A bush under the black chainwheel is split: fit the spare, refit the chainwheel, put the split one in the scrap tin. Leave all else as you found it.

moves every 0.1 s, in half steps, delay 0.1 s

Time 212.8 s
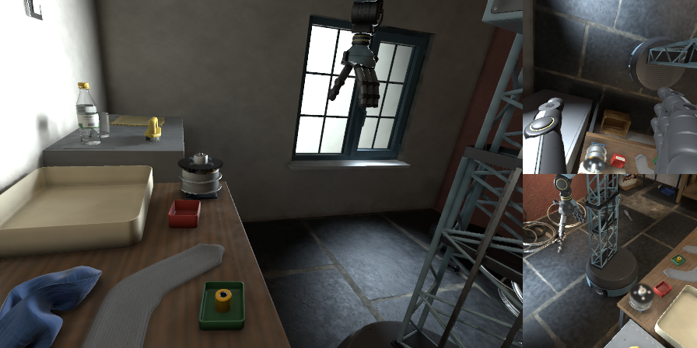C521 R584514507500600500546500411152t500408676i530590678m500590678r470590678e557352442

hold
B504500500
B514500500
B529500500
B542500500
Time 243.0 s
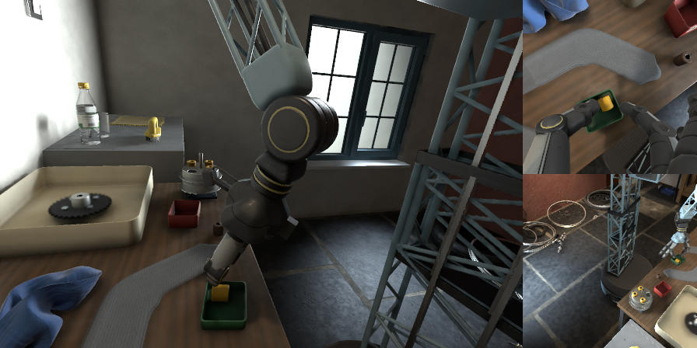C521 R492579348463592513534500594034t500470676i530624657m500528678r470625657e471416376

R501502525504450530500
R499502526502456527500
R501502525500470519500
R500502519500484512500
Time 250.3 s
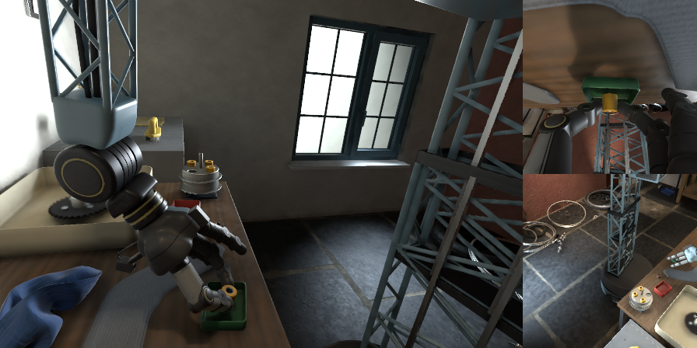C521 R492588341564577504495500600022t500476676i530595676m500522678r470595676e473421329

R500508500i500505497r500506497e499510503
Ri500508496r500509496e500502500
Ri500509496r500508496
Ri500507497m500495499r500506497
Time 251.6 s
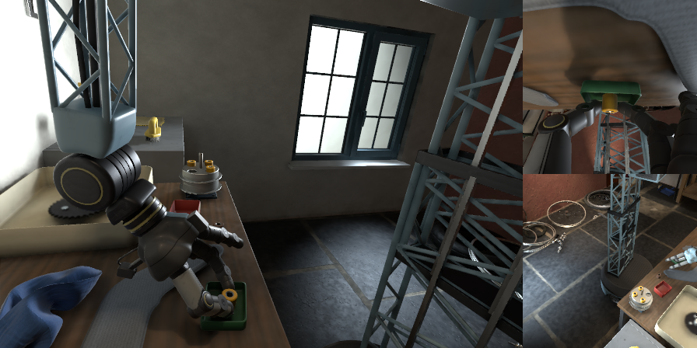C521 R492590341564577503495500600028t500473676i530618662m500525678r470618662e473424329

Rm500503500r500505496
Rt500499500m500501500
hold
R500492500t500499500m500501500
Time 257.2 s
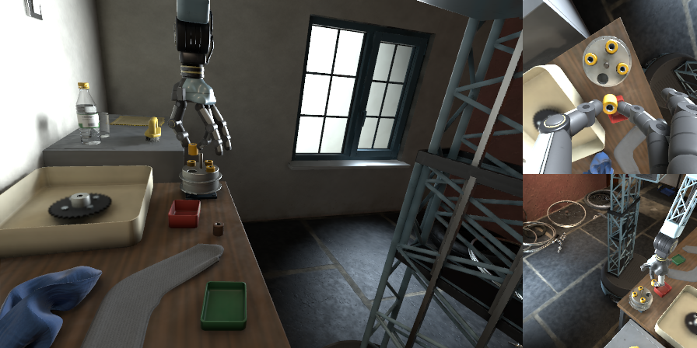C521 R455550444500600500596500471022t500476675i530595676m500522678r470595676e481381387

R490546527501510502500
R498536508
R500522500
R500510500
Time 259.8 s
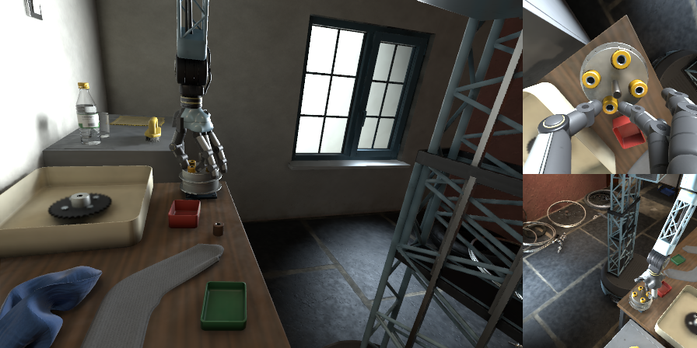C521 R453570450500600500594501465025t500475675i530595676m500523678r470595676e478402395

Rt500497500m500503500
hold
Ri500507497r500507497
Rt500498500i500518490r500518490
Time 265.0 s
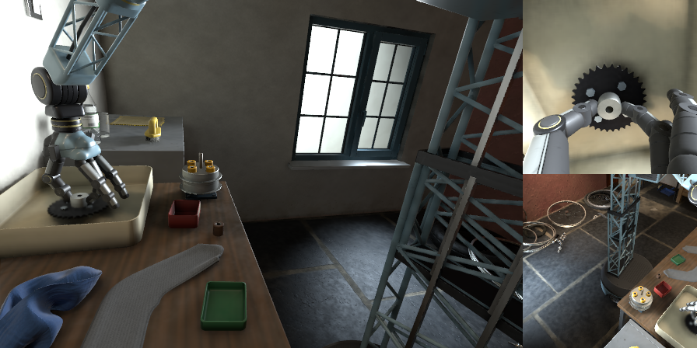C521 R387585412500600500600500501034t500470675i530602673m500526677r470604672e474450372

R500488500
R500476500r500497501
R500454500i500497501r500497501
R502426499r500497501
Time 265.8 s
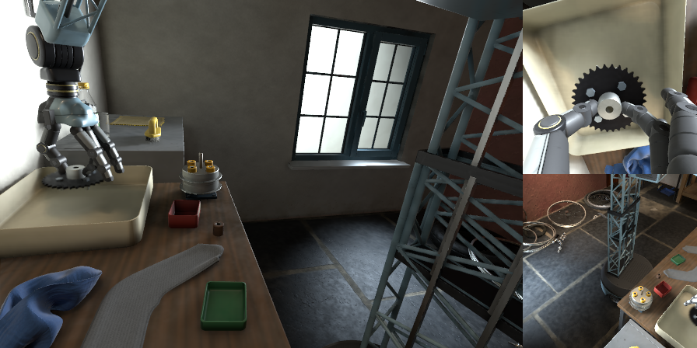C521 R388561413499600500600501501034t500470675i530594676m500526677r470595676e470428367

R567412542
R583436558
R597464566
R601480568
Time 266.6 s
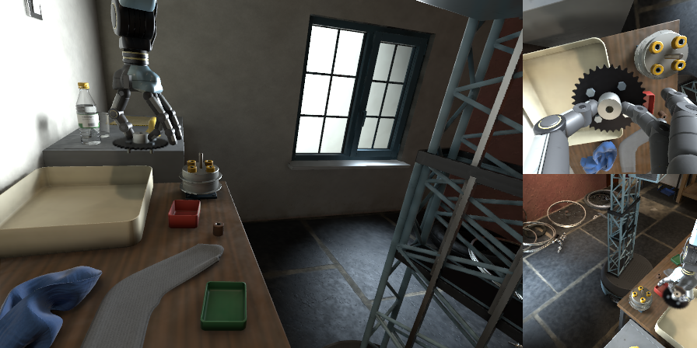C521 R427544438500600500600500501034t500470675i530594676m500527677r470595676e476388379

R601492566
R601492566
R594498561
R580504553
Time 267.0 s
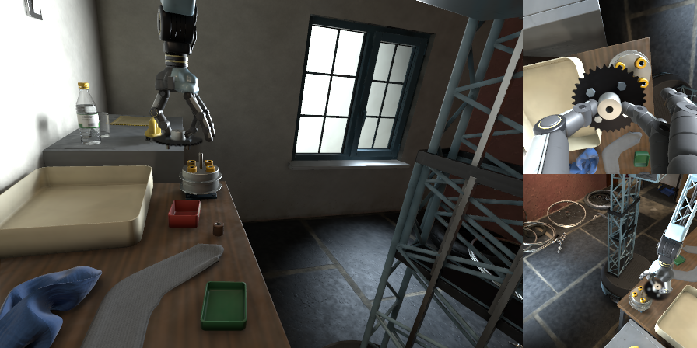C521 R446544451500600500600500502034t500470675i530594676m500527677r470595676e481383389

R560514539500500500500
R540524528
R522526513
R508520505
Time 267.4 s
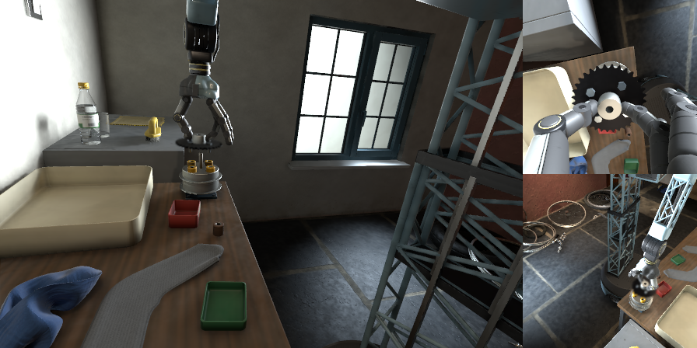C521 R457549458500600500600500502034t500470675i530594676m500527677r470595676e485383401

R503510501
hold
hold
hold
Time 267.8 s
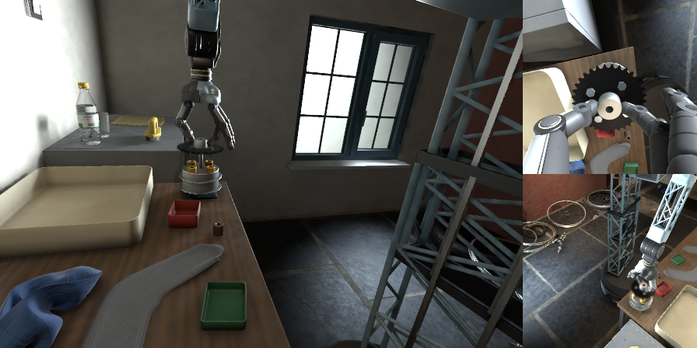C521 R458551459500600500600500502034t500470675i530594676m500527677r470595676e484385402

R501506497500502500500
R502516499
R502524499500502500500
R500522500
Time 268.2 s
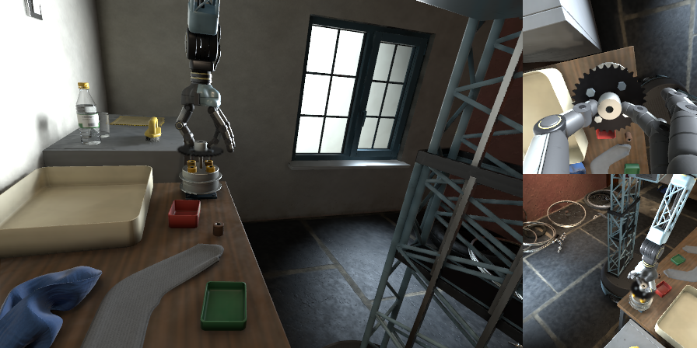C521 R458554459500600500600500501034t500470675i530594676m500527677r470595676e484386402

R501524497
R500524500
R500524500
R502524499
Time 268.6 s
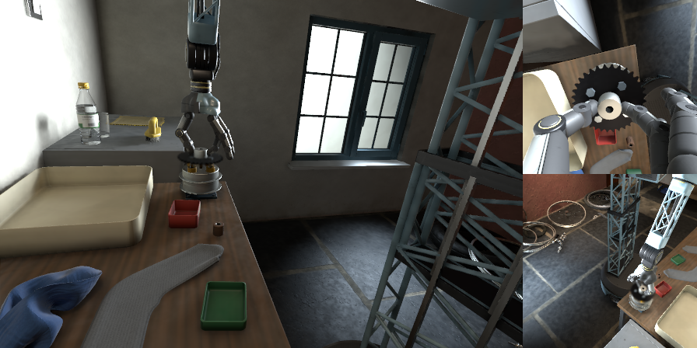C521 R458560459500600500600500500034t500470675i530594676m500527677r470595676e483392404

R502520499
R500516500
R500508500
hold
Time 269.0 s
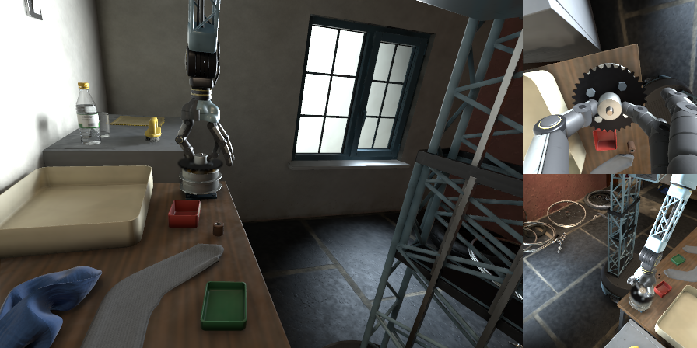C521 R458565458500600500600500500034t500470675i530594676m500527677r470595676e483396405

hold
R502504499t500515495m500477492
Rt500499500m500499500
R502502499m500500501
R500500500m500501500
Rt500499500
R502496499m500500499
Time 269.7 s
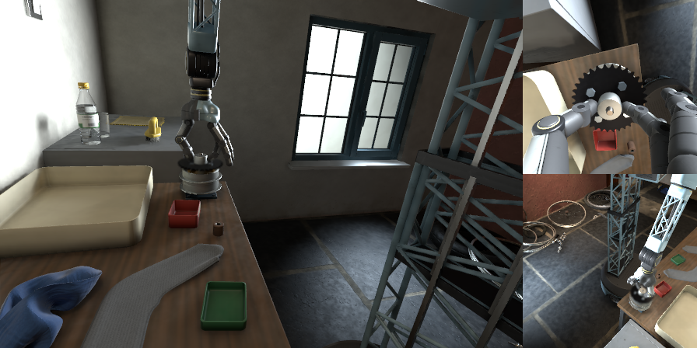C521 R458565458500600500600500500038t500468675i530594676m500529678r470595676e483396405

R502484499t500495500i500502499m500504499r500502499
R502468499t500492500i500515492m500508500r500515491
R504448491i500520489m500507500r500517491
R509436476500498500500t500497501i500520488m500504501r500516490
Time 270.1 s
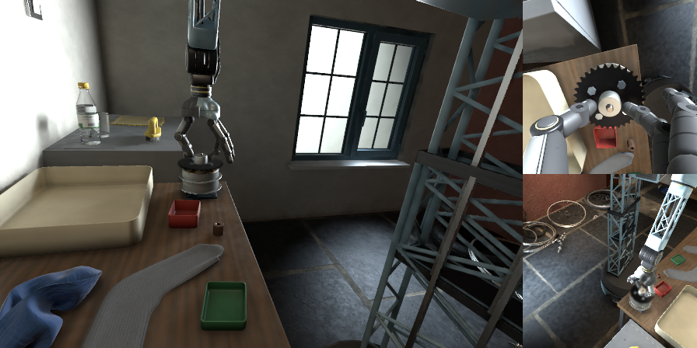C521 R458560458500600500600500500049t500462675i530603672m500534677r470603672e483390403

R522452443500494500500t500500501i500515489r500515489
R539480409499492498500i500511491m500499500r500513489
R548500388499490498500t500504500m500495500
R548506381500488500500t500505500r500505496
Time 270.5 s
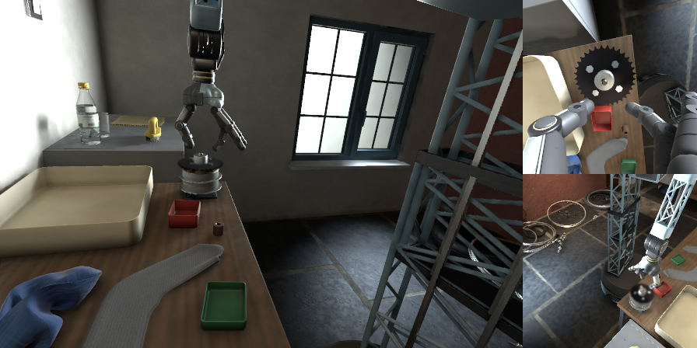C521 R464552444500600500600500505052t500461676i530622659m500536678r470622659e486378398

R550510380500488500500t500505500m500495500
R551514382499488498500t500505500i500501499m500496500
R547528384499486498500t500504499i500499500m500495499r500499501
R546544389499488498500t500511497i500496504m500484496r500494505
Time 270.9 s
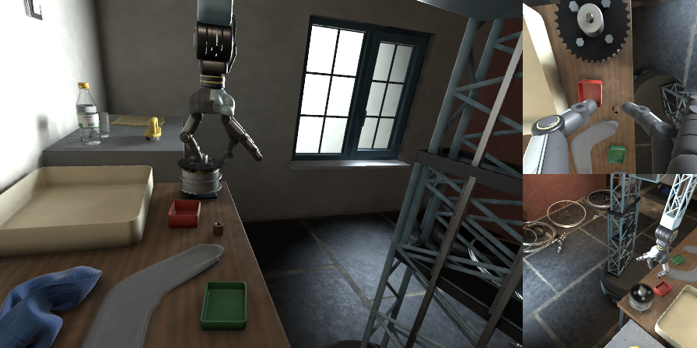C521 R473554422499600500599500513042t500466676i530624657m500531678r470625657e487373398

R539558412499490498500t500502500i500501499m500499500r500499500
R528568437498492501500r500501499
R516568460498494501500m500507502
R508556482
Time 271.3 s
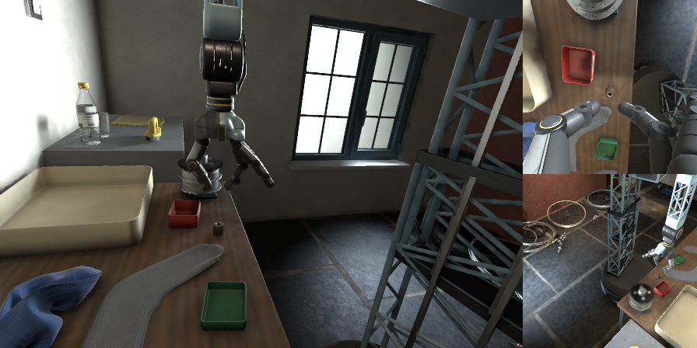C521 R481566403500600501598500521032t500471675i530624658m500526677r470623658e488382406

R502540492498498501500e494540513
R502524496e496526505
R500510500500500500500e501512509
Re501504506
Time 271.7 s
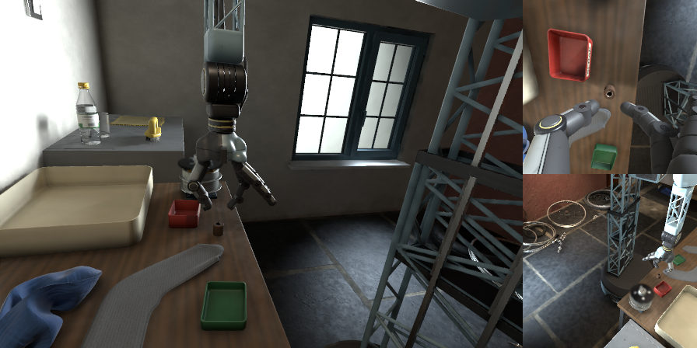C521 R482575400500600500597500523036t500470676i530625657m500528678r470624657e486391410

R501500502
hold
R500502500
R498514501
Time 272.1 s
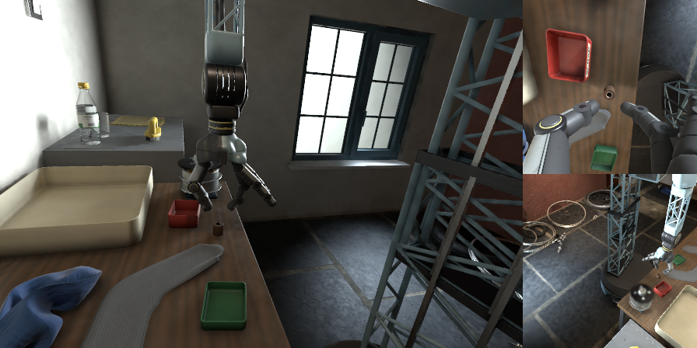C521 R482576400500600500597500522036t500470676i530625657m500528678r470624657e487392411

R497530502
R497546502
R501554502t500502500m500499500
R500546500t500505500m500496500
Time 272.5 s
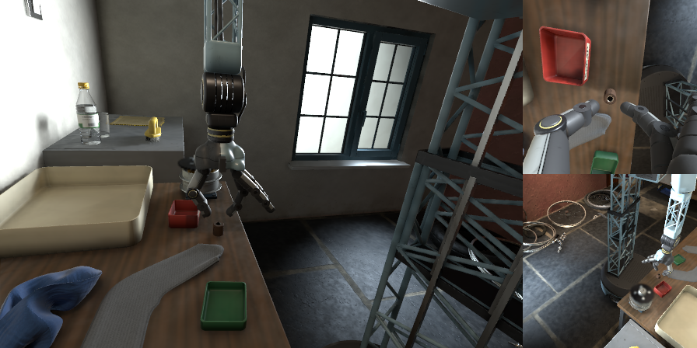C521 R481582400500600500598500522036t500470676i530625657m500528678r470624657e486398412

R500530500
Rt500505500m500496500
R502504499t500505500m500496500
Rm500496500
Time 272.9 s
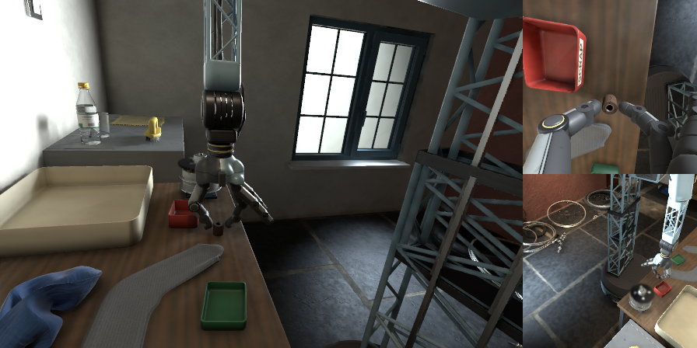C521 R481589400500600500598500522026t500475676i530625657m500524678r470624657e485405414

Rt500501499i500499501m500497499
Rt500504498i500495504m500493497r500495504
Rt500507497i500493506m500489496r500493506
Rt500507498i500492506r500492506
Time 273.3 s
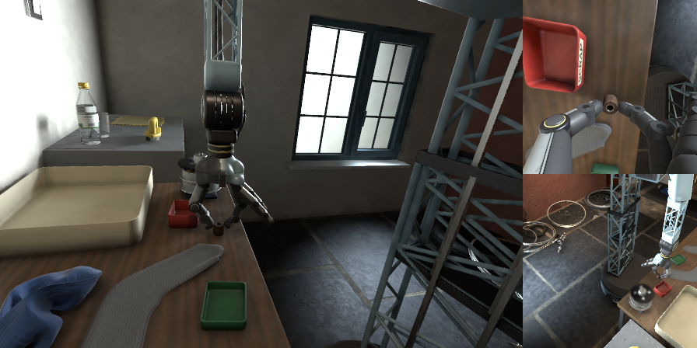C521 R481589400500600500598500522024t500476676i530623658m500523678r470623658e485405414

R500500500i500492506r500492506
Ri500492506r500492506
Ri500492505r500492505
Ri500492505r500492505
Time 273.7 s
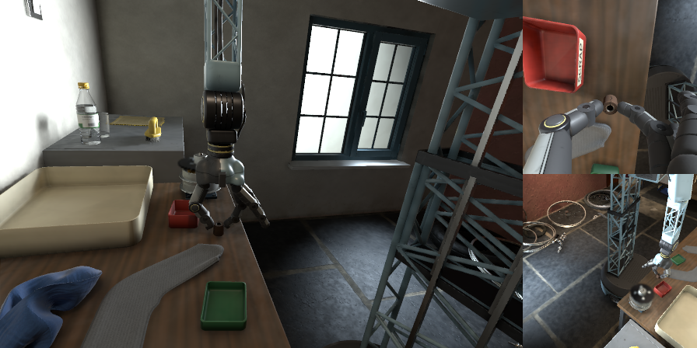C521 R481589400500600500598500522023t500476675i530613666m500522677r470613666e485405414

Ri500492505r500492505
R500494500i500492505r500492505
R500484500i500492504r500492505
R499464498500504500500i500491504r500492504
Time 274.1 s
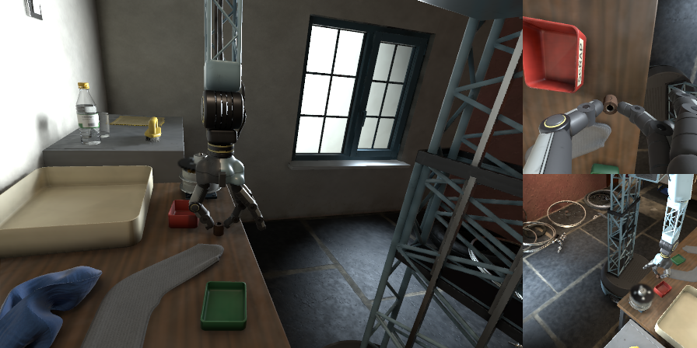C521 R481589400500600500598500522023t500476675i530604672m500522677r470604672e485405414

R497440499500512500500
R490428503500526500500
R481434511500542500500
R470448516499552498500
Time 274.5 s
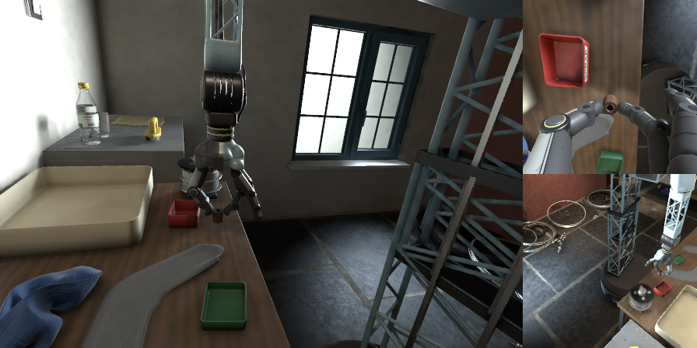C521 R480578401499600500599501513023t500476675i530595675m500522677r470596676e487394413

R463464520499556498500
R454476520500556500500
R451484524502556499500e458496378
R450490525502554499500e458510369
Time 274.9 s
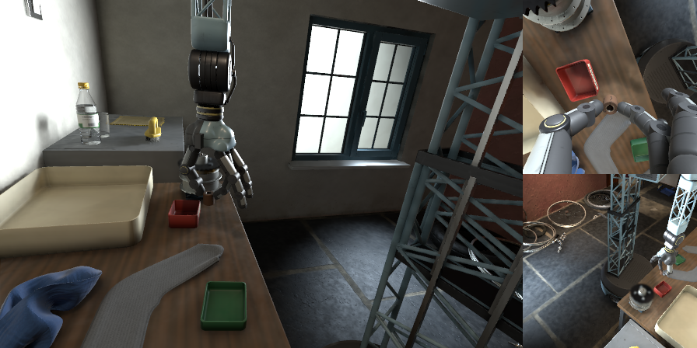C521 R473569405500600500596500472023t500476675i530595676m500522677r470596676e483385399

R448494526502554499500
R448496526502548499500
R452498526502536499500
R465502519501524502500
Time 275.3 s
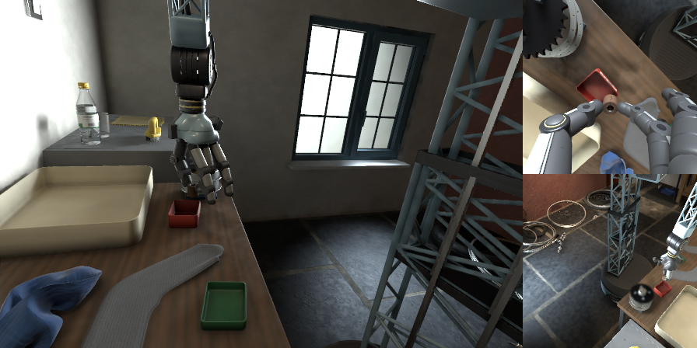C521 R462567410500600500578500438023t500476675i530595676m500522677r470596676e475389374

R478502513501512502500
R491500508
hold
hold
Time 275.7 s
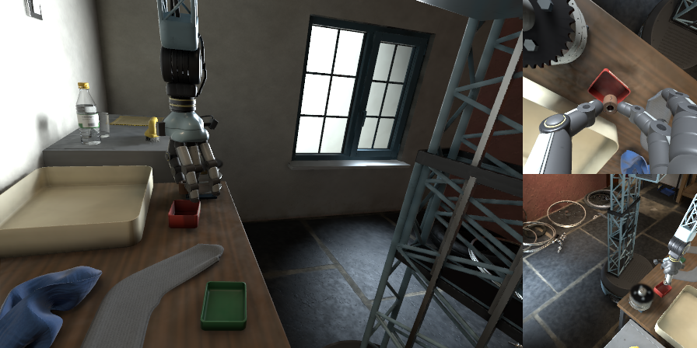C521 R456567413500600500571500429023t500476675i530595676m500522677r470596676e474393369

hold
hold
hold
R500512504
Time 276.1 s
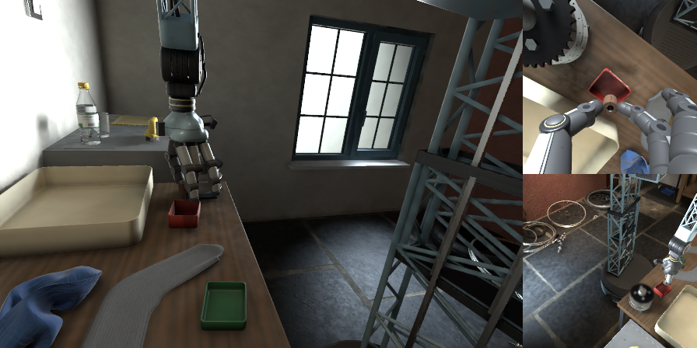C521 R456567413500600500571500429023t500476675i530595676m500522677r470596676e474392369

R502528508
R501552506
R501570502
R500568500
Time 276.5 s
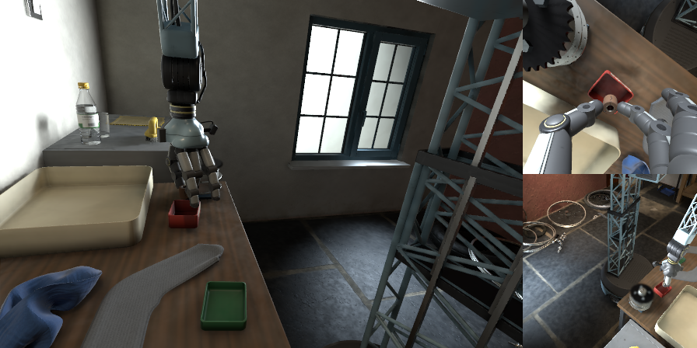C521 R456575414500600500571500429023t500476675i530595676m500522677r470596676e472402372

R501554502t500505498m500493498r500499500
R502536499t500502499m500497499
R502524499t500499500m500501500r500501500
R500510500r500501500
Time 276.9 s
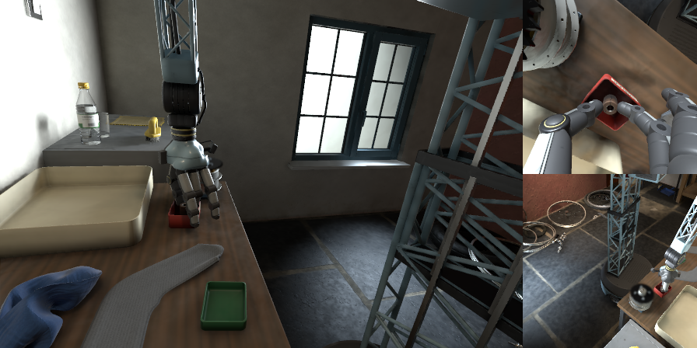C521 R456586414500600500571500429023t500476675i530595676m500523677r470595676e472409374

Rt500499500m500501500
R500500500t500499500
Rt500498500i500504498m500501500r500503498
hold
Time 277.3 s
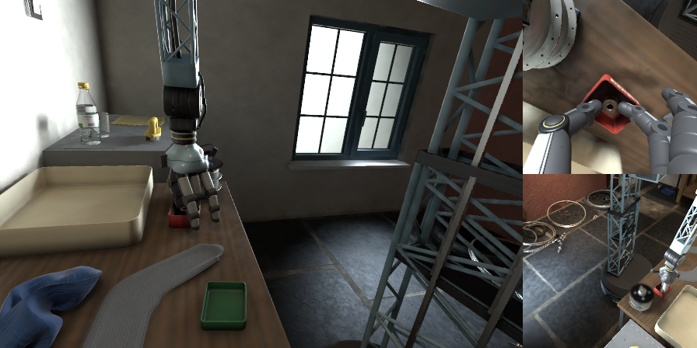C521 R456587414500600500571500429026t500475675i530595676m500524678r470596676e472410375

R500496500t500498500i500513493r500513493
R500486500i500519489r500519489
R500472500t500497500m500503500r500519488
R500450500t500494500i500512492m500506500r500514490
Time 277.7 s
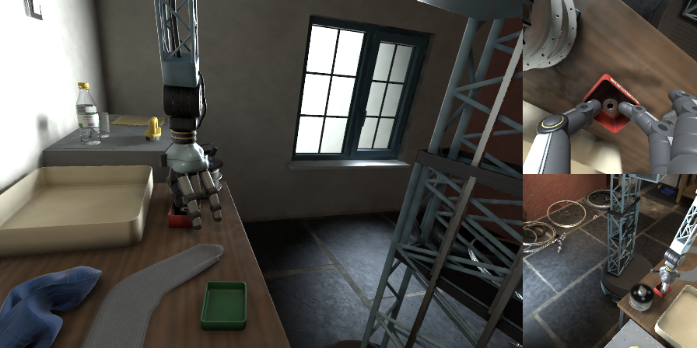C521 R456586414500600500571500429029t500473676i530608669m500525678r470609669e472409375

R503428501t500491500i500510493m500509500r500509493
R512408497t500489500i500508494m500511500
R523404496t500489500i500505496m500510500r500502498
R535418496
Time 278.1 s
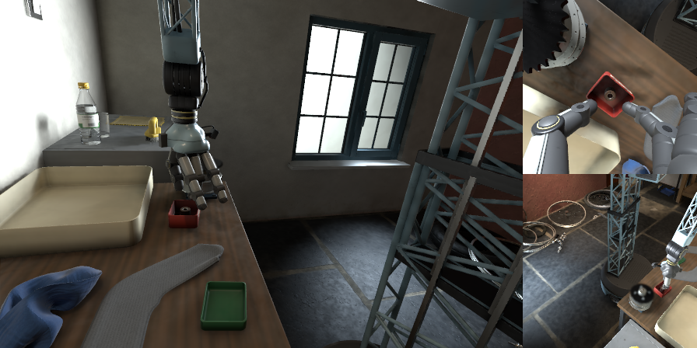C521 R457572414499600500571501429046t500465676i530623659m500534678r470623659e474395373

R544438495r500502498
R541458494r500504497
R532470495
R523482496r500502498
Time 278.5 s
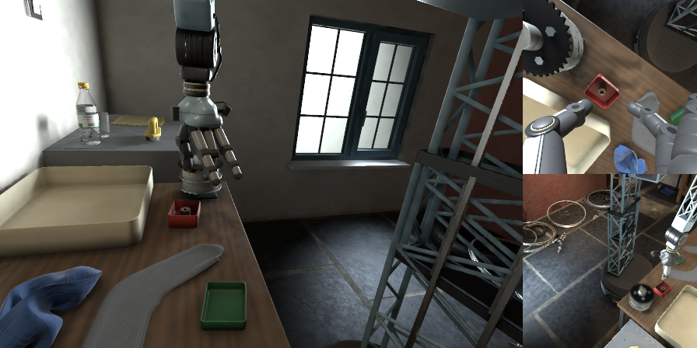C521 R465557413499600500571501429059t500458676i530625657m500540678r470623659e478380374

R515488498
hold
hold
hold
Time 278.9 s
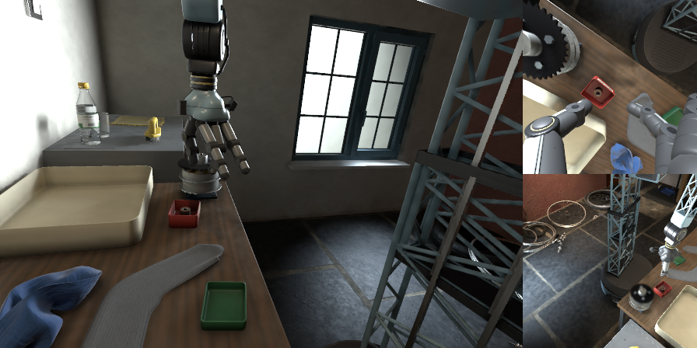C521 R469554413500600500571500429059t500457676i530625657m500540678r470625657e480376375

hold
hold
hold
hold
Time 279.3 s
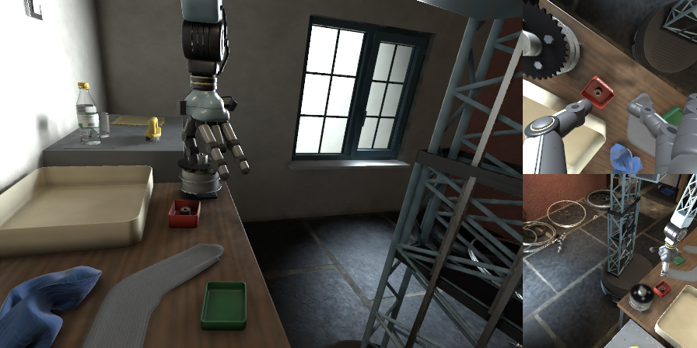C521 R469554413500600500571500429059t500457676i530625657m500540678r470625657e480376375

hold
hold
hold
hold
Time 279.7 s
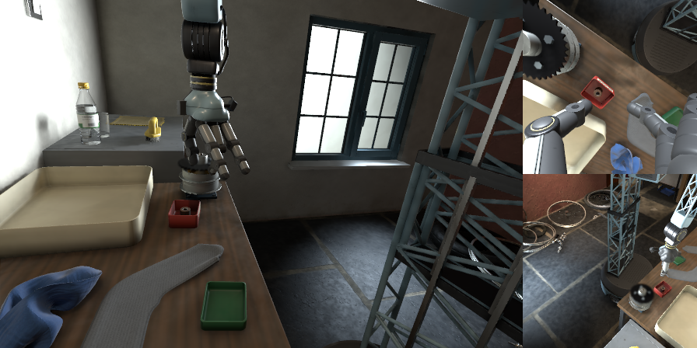C521 R469554413500600500571500429059t500457676i530625657m500540678r470625657e480376375

hold
hold
hold
hold
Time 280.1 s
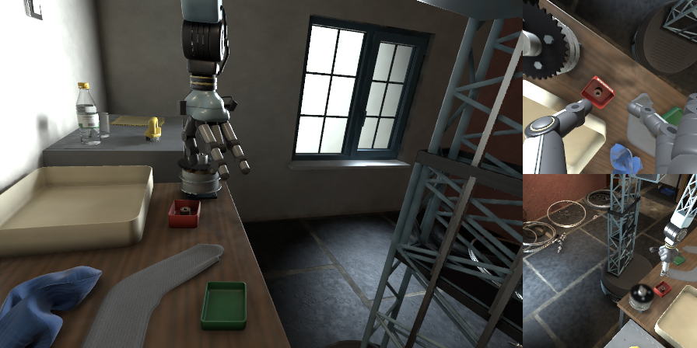C521 R469554413500600500571500429059t500457676i530625657m500540678r470625657e480376375

done
